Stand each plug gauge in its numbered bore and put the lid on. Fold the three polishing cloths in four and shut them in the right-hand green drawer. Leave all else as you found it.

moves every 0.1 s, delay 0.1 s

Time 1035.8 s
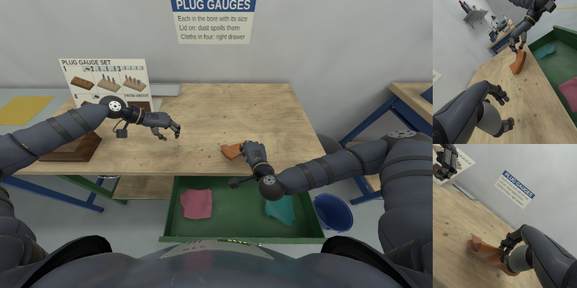C554 R529629331493585552489448585000t514542622i524556625m505557625r490543556l478542551e610572296 L451621347514599504405515473034t514477624i524428625m507429625r490460566l478461559e374568278 E500554

R500500498500500500500
R500500500
hold
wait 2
R500501497501501500500
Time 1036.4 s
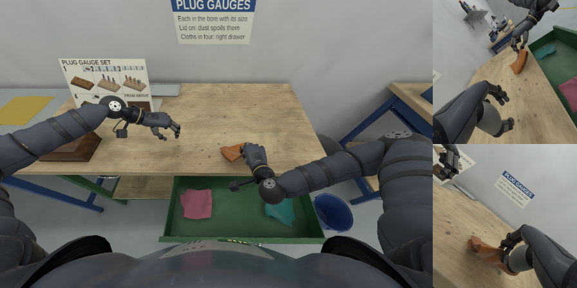C554 R529629330493585552489448585000t514542622i524556625m505557625r490543556l478542551e609572297 L451621347514599504405515473034t514477624i524428625m507429625r490460566l478461559e374568278 E500554

R500504493502501500500
R501508487503502500500e497518495
R501510483504503500500e497527490
R501511481504504501500e498532485
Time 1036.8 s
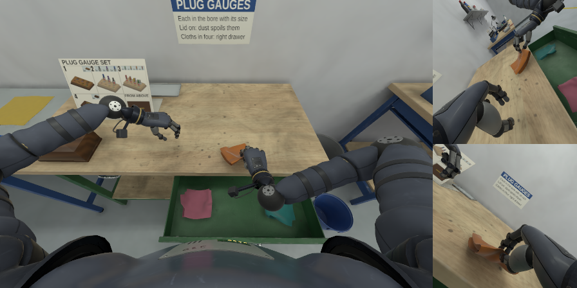C554 R529631326495584555491445583000t514542622i524556625m505557625r490543556l478542551e608576296 L451621347514599504405515473034t514477624i524428625m507429625r490460566l478461559e374568278 E500554

R501511481504504501500e498532483
R501512481504504500500e497531482
R501513481504504500500e496529481
R501514482504504500500e496528480
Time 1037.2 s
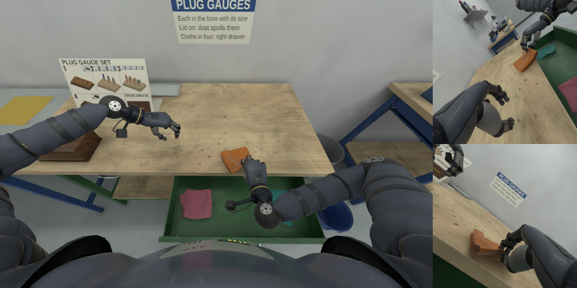C554 R530636318498580560496440580000t514542622i524556625m505557625r490543556l478542551e607589289 L451620347514599504405515473034t514477624i524428625m507429625r490460566l478461559e374568278 E500554

R501515484503503500500e496525479
R501517486501503500500e499522479
R501518487e500519478
R500518488499502500500e500517478
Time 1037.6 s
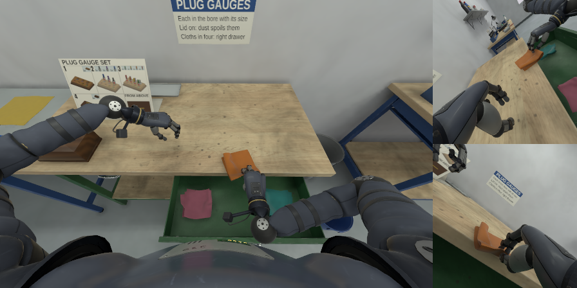C554 R530643312500578562500438578000t514542622i524556625m505557625r490543556l478542551e606600280 L451621347514599504405515473034t514477624i524428625m507429625r490460566l478461559e374568278 E500554

R501519489498502500500e500514480
R501520490498502501500e498511485
R501520491498502500500
R500519491498502500500
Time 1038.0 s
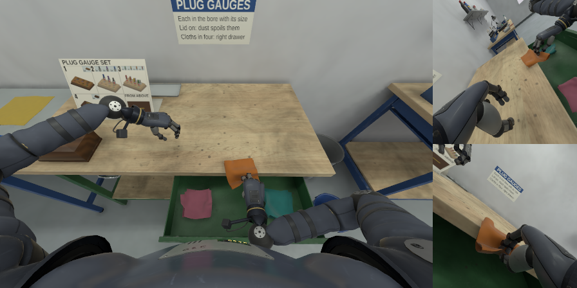C554 R530651307502580560503440580000t514542622i524556625m505557625r490543556l478542551e606606272 L451621347514599504405515473034t514477624i524428625m507429625r490460566l478461559e374568278 E500554

R500519491498501500500
R500519492496501501500
R501520492493501500500
R501519493492501500500e498503499
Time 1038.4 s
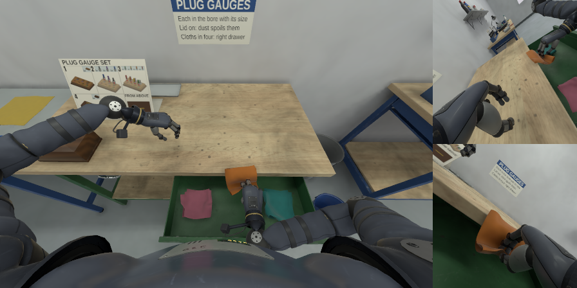C554 R530660303503583556505444582000t514542622i524556625m505557625r490543556l478542551e604610269 L451621347514599504405515473034t514477624i524428625m507429625r490460566l478461559e374568278 E500554

R501519494491501501500e498502501
R500519495491501501500e499501500
R500518495492501500500
R500513496494501500500
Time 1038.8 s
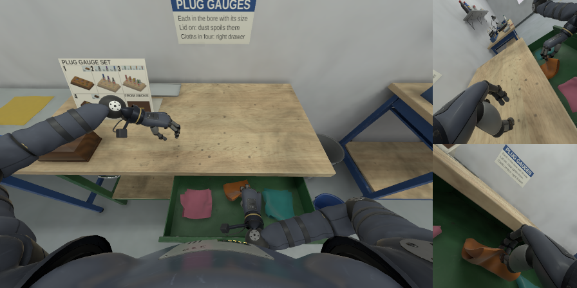C554 R531668300503589545506454589000t514542622i524556625m505557625r490543556l478542551e603610269 L451621347514599504405515473034t514477624i524428625m507429625r490460566l478461559e374568278 E500554

R500508497496500500500
R500504499
hold
hold
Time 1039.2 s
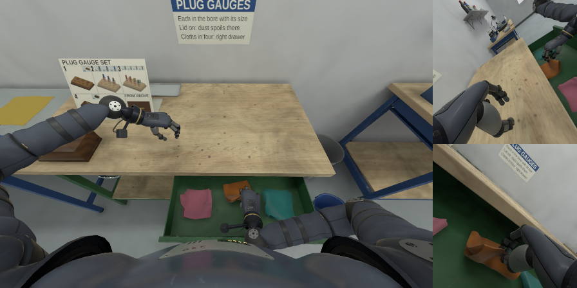C554 R531671299503591541506459591000t514542622i524556625m505557625r490543556l478542551e603611268 L451621347514599504405515473034t514477624i524428625m507429625r490460566l478461559e374568278 E500554

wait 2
R501501498499500501500
R501503497497499501500
R501506494495498500500
R501509492493497500500
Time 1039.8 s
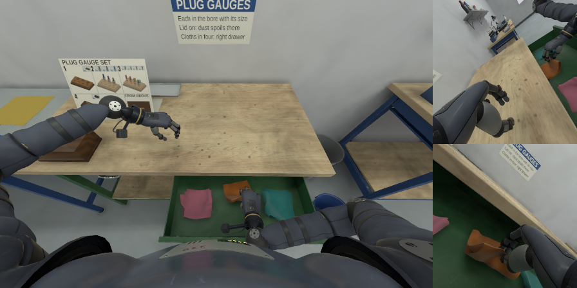C554 R531672298502592538506461592000t514542622i524556625m505557625r490543556l478542551e604611268 L451621347514599504405515473034t514477624i524428625m507429625r490460566l478461559e374568278 E500554

R502510490491497500500
R502510490491497500500
R502509490492497501500
R502508490492498501500e504496502
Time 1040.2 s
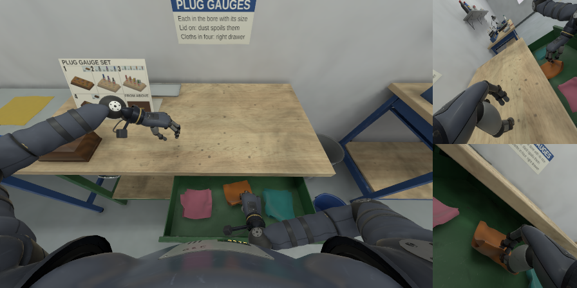C554 R532677294501596527502473596000t514542622i524556625m505557625r490543556l478542551e606609267 L451621347514599504405515473034t514477624i524428625m507429625r490460566l478461559e374568278 E500554

R502508490492499500500e503496503
R501507491492499500500
R501505493494499500500
R501504496496499500500
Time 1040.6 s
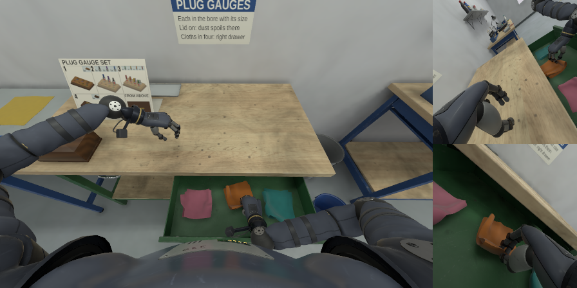C554 R532680289500599516500484599000t514542622i524556625m505557625r490543556l478542551e607608268 L451621347514599504405515473034t514477624i524428625m507429625r490460566l478461559e374568278 E500554

hold
R500501499499500500500
hold
hold
R500500500i497487495
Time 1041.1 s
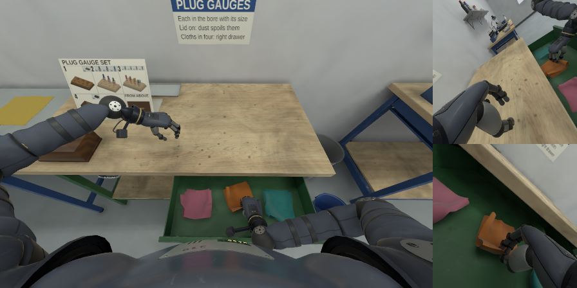C554 R532681288500599513499487599000t514542622i524556625m505557625r490543556l478542551e608607268 L451621347514599504405515473034t514477624i524428625m507429625r490460566l478461559e374568278 E500554

R500499500t504516493i498491496m501491495r500499502l500499501
Rt502501499i499500499m501500499r500499503l501499503
R501498499t501492501i500504500m501504500r500498508l501497506
R501497498t501485502i500509501m500509501r500499505l501498507
R500495498t501488502i500506501m500507501
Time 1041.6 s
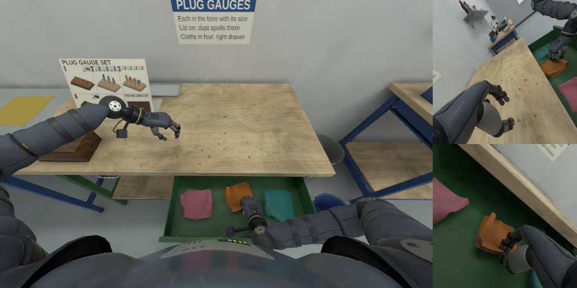C554 R532680288499599513499487599006t515538623i524559625m506559624r490541561l479540555e608607268 L451621347514599504405515473034t514477624i524428625m507429625r490460566l478461559e374568278 E500554

R500494497t500489501i500507500m500507500r500500502
R500493497t500496500m500503500r500500502l500500502
R500495498r500500502l500500501
hold
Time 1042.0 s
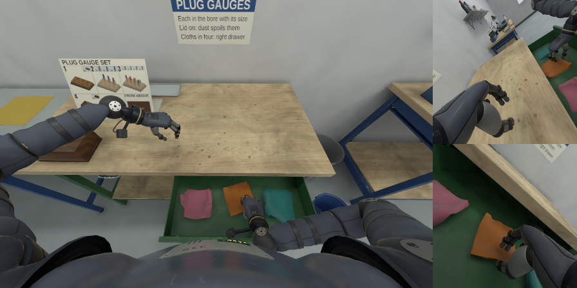C554 R532678287499599513499487599026t515526624i524567625m506567625r490541564l478539559e609607267 L451621347514599504405515473034t514477624i524428625m507429625r490460566l478461559e374568278 E500554

Rr500499501
hold
Rr500499501
R500497499
R500493498
R501489497501498500500
R502486497
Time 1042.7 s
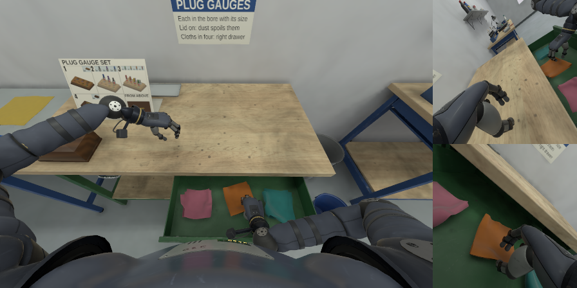C554 R533676287500599513499487599026t515526624i524568625m506567625r490540566l478539560e609606267 L451621347514599504405515473034t514477624i524428625m507429625r490460566l478461559e374568278 E500554

R502484497501498500500e506493502
R503484497501498500500e506493503
R504485496502497500500
R505486494503496500500
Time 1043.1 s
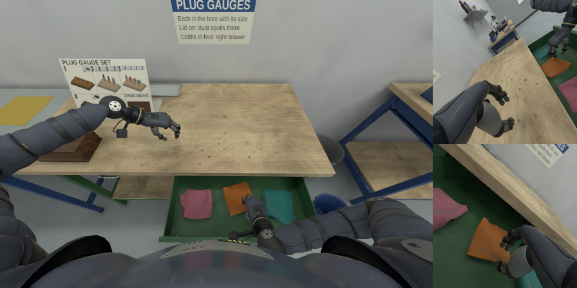C554 R533670285499599515496485599026t515526624i524568625m506567625r490540566l478539560e612604267 L451621347514599504405515473034t514477624i524428625m507429625r490460566l478461559e374568278 E500554

R507486493505495501500
R510485492508493502500i500501500
R513482491510491503500t500505499i500499500m500498499r500500499l501500499
R516480489511490503500t500501500m500499500r500500501l501500500
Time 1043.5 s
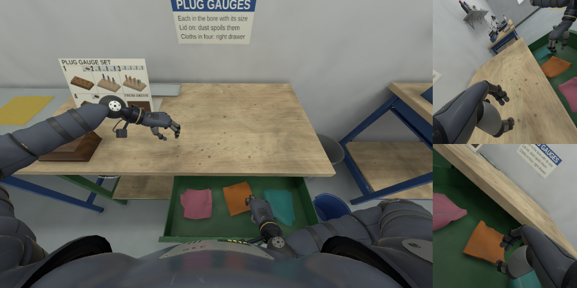C554 R536663283496597522489477597026t515526624i524568625m506567625r490540566l478539560e617599264 L451620347514599504405515473034t514477624i524428625m507429625r490460566l478461559e374568278 E500554

R517480488511490503500t500503500m500498500r500500499
R517480488511490503500t500499500i500499500m500500501r500500501
R516481489511491503500t500503500i500499500m500499500r500500499e521471476
R514482490510491502500t500499500m500501500r500500501e518472474
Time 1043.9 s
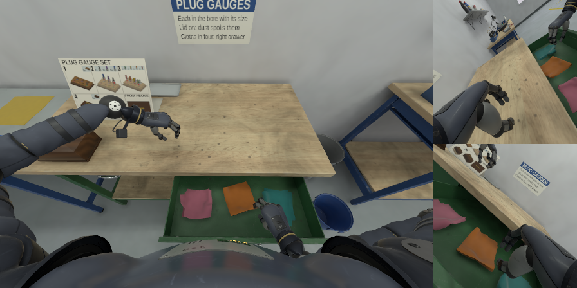C554 R543654279488592537476461589022t515529624i524567625m506566625r490540566l479539560e627588256 L451620347514599504405515473034t514477624i524428625m507429625r490460566l478461559e374568278 E500554

R512485492509492502500
R510489493507494502500t500499500i500501500m500500499
R507493495504496501500t500499500i500500501m500499500
R504496498503498501500
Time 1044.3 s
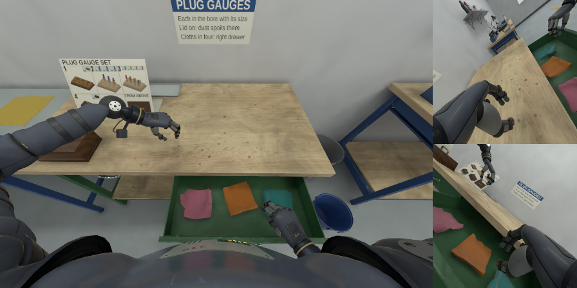C554 R548647275481586547468450580023t515528624i524566625m506566625r490540566l479539560e633577248 L451621347514599504405515473034t514477624i524428625m507429625r490460566l478461559e374568278 E500554

R502498500i500499500
hold
Rm500501500
hold
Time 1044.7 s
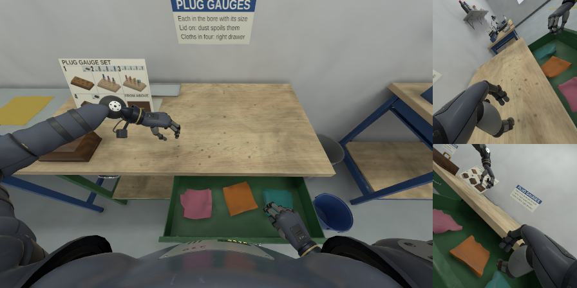C554 R549646275479585549467447578023t515528624i524565625m506566625r490540566l479539560e634575247 L451621347514599504405515473034t514477624i524428625m507429625r490460566l478461559e374568278 E500554

R500500499m500499500
R501500496501499500500t500504499i500498499m500497499r500500498l500500499
R503500492502499501500t500502500i500498500m500498500r500500499l499500500
R506501484505498503500t500503500m500499500l500500499
R508501476508498504500t500500501m500498501r500500501l500500501e500504489
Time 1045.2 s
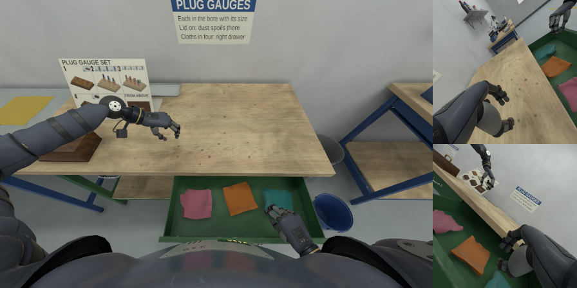C554 R550646272478584550467445577019t515530624i524564625m506564625r490540565l478539559e634575246 L451621347514599504405515473034t514477624i524428625m507429625r490460566l478461559e374568278 E500554

R510501470510497504500t500502500i500499500m500498500l501500500e499506487
R511502467510497505500t501510498i499495499m500494498r500501498l500501498e498508486
R511503466511496506500t500501500i500499500m500499500r500501500l501500500
R511505467511496506500t501506498i500497499m500496499r500500499l500500499
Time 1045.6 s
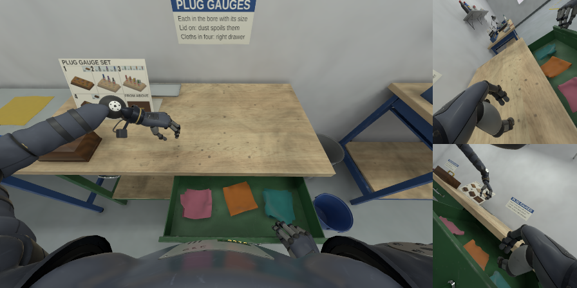C554 R554646260470574560468433566011t515535623i523561625m506560624r490541565l479539558e634577241 L451621347514599504405515473034t514477624i524428625m507429625r490460566l478461559e374568278 E500554

R511510469512498506500t499498501i501499501m500499501r500499502l500500501
R510516472512500506500t500502500i500499500m500499500r500500501e486531487
R507521477512504505500t501509497i499495498m500496498r500500498l500500499e482535481
R505525481511507504500t500502501i500496500m500497500r499500500l500500501e478536477
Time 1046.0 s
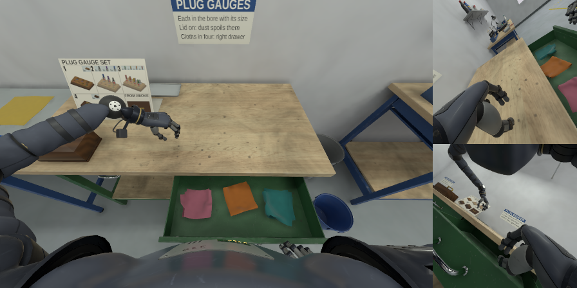C554 R558651247463559572473419552009t515536623i524560625m506559625r490540566l479539559e630587237 L451621347514599504405515473034t514477624i524428625m507429625r490460566l478461559e374568278 E500554

R504528485511508504500r500500501e475535473
R503530489510508504500t499497503m500498502e473531471
R503529492509508504500t499502501i500496501m500496501e472529473
R502527494508507503500t500505500i500495500m500495500e472526478
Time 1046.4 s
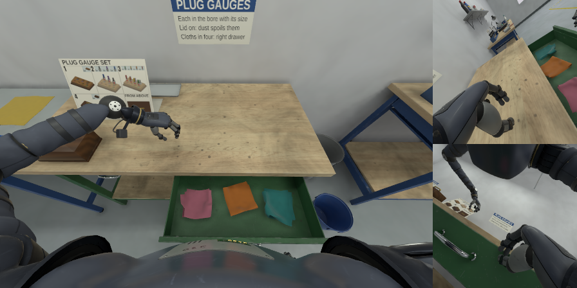C554 R560662242468544584484410541003t515537625i524556625m506555625r490540566l478539560e620602226 L451621347514599504405515473034t514477624i524428625m507429625r490460566l478461559e374568278 E500554

R502523497506505502500t500505500i500494500e476519482
R501519501503503501500t501509497i499495498m500495498r500500499l501500499e482512485
R501517505t502519492i498491496m499491495r500500497l501500497e487508488
R500517507e489507491
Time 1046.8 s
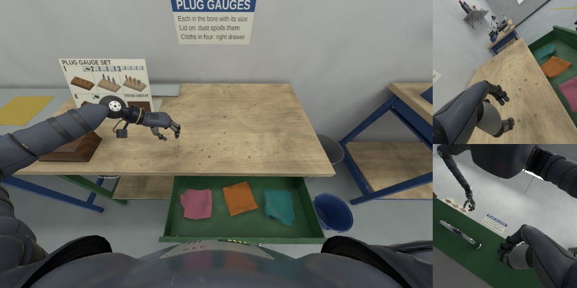C554 R561671241471536589489407534000t515542624i524551626m506551625r490540566l479539559e609610218 L451621347514599504405515473034t514477624i524428625m507429625r490460566l478461559e374568278 E500554

R500516508t501511496i498495498m499494497r500500497l501500497e489507492
R500515510t500502500i499499500m500498500r500500497l501500497e490507497
R500511510r500500497e494506501
R500506510t500503499m500499500r500500497l500500498
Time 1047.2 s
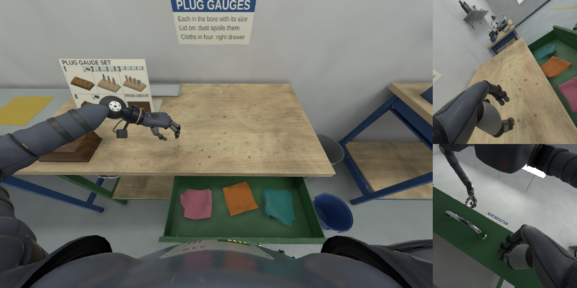C554 R561678245472536589489407534000t515543624i524551626m506550625r490540562l479539556e605613215 L451621347514599504405515473034t514477624i524428625m507429625r490460566l478461559e374568278 E500554

R500503506t500503498i500499499r500501498l499501499
Rr499501500l500501500
Rt500504499i499498499l500500501
Rt500504499
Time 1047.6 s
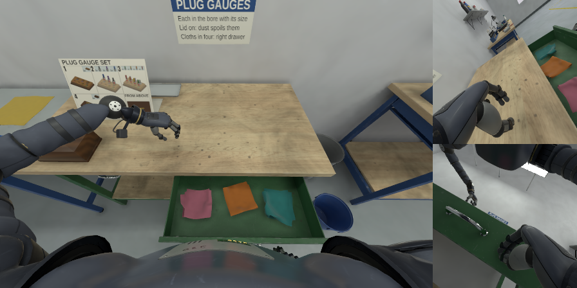C554 R561679247472536589489407534000t515543624i524552625m506551626r490541560l479540555e604614216 L451621347514599504405515473034t514477624i524428625m507429625r490460566l478461559e374568278 E500554

R500500501
R500500504m500498499
R500500508
R500500510
R500500511
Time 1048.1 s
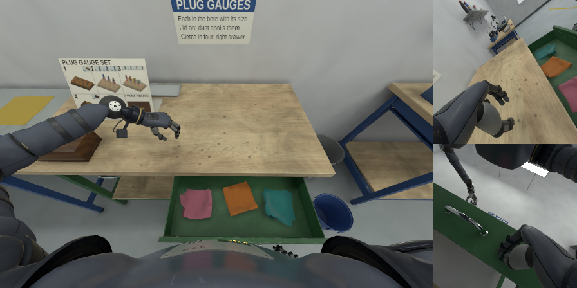C554 R561679249472536589489407535000t515543624i524552625m506551626r490541561l478540555e605614217 L451621347514599504405515473034t514477624i524428625m507429625r490460566l478461559e374568278 E500554

R501500515
R501500520
R501500525
R501500530m500501500
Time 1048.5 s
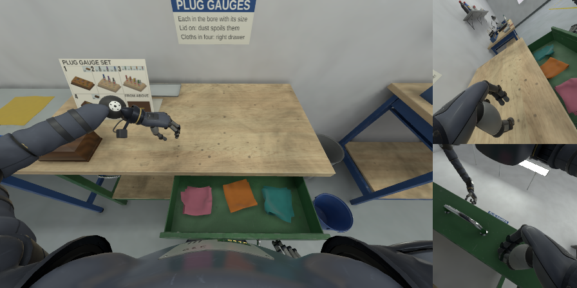C554 R561679254472536589489407535000t515542624i524551625m506549624r490541561l478540555e606614219 L451621347514599504405515473034t514477624i524428625m507429625r490460566l478461559e374568279 E500554

R501500531t500504498
R501500532
R501500531
R501500531t500503499
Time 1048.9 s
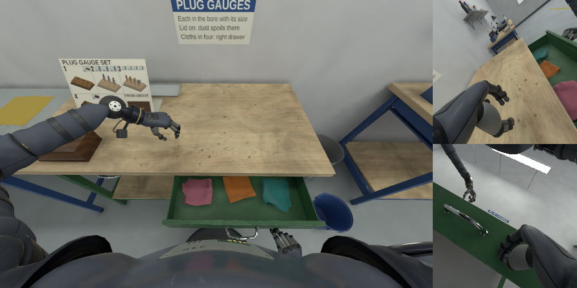C554 R561679265472536589489407535000t515542624i523551625m506549624r490541561l478540555e608613224 L451621347514599504405515473034t514477624i524428625m507429625r490460566l478461559e374568278 E500554

R501500531m499501501
R501500531
R501500531
R501500531m500501501
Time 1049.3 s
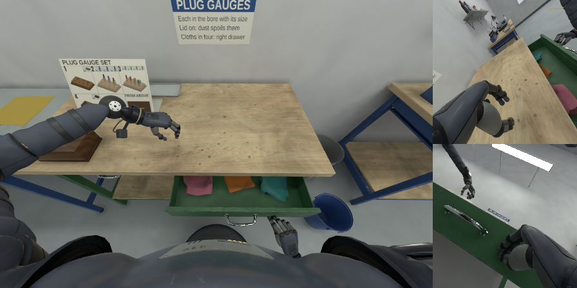C554 R561679277472536589489407535000t515542624i523551625m505549624r490541561l478540555e609613229 L451621347514599504405515473034t514477624i524428625m507429625r490460566l478461559e374568278 E500554

R502500531
R502500531
R502500531
R501500532
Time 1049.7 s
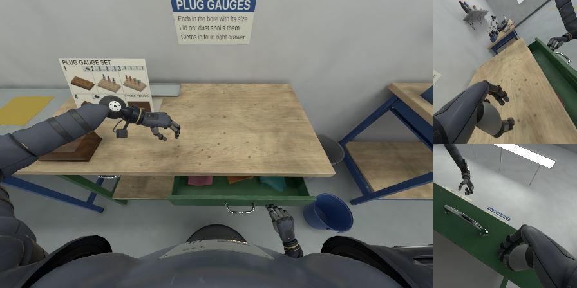C554 R561679289471536589489407535000t515542624i523551625m505549624r490541561l478540555e610613234 L451621347514599504405515473034t514477624i524428625m507429625r490460566l478461559e374568278 E500554

R501500531
R501500531
R501500531
R501500531
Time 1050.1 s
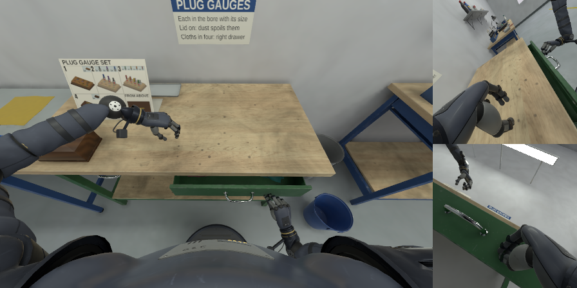C554 R561679301472536589489407534000t515542624i523551625m505549624r490541561l478540555e609614239 L451621347514599504405515473034t514477624i524428625m507429625r490460566l478461559e374568278 E500554

R501500531
R501500531t501503499
R501500527
R501500523
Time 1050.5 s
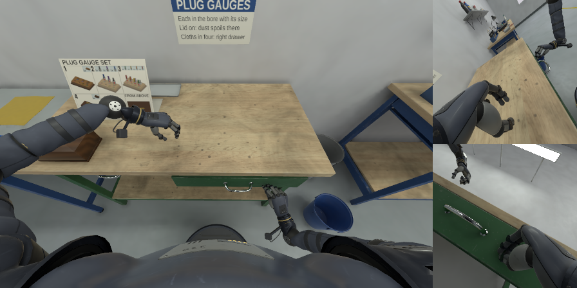C554 R561679313472536589489407534000t515542624i523551625m505549624r490541561l478540555e608615244 L451621347514599504405515473034t514477624i524428625m507429625r490460566l478461559e374568278 E500554

R501500517
R501499513
R501500511
R501500511
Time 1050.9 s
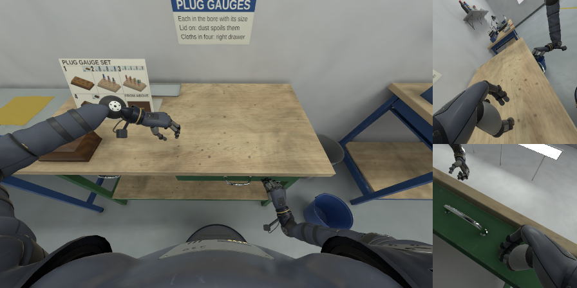C554 R562679320472536589489407535000t515542624i523551625m505549624r490541561l478540555e607615247 L451621347514599504405515473034t514477624i524428625m507429625r490460566l478461559e374568278 E500554

R501500512
R501500512t500504499
R501500511
R501500509
